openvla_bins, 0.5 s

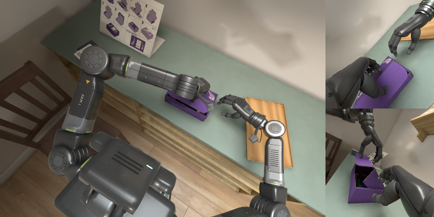R 288 -1 757, -53 -1 85, -41 -88 -26, 43, tips 15 17 125, 21 76 125, 4 75 126, -12 76 122, -27 78 110. L 163 -55 724, -1 37 93, -74 62 -26, 48, tips 15 -15 124, 21 -78 125, 4 -79 125, -13 -79 122, -27 -81 109. Base. Camera 1602, 5 -40 -91

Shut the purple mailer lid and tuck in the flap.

128 137 134 146 138 72 114 128 128 128 128 128 128 128 128 128 128 128 128 128 128 128 128 128 128 128 128 128 127 128 128 128 128 128 128 128 128 128 128 128 128 128 128 128 128 128 128
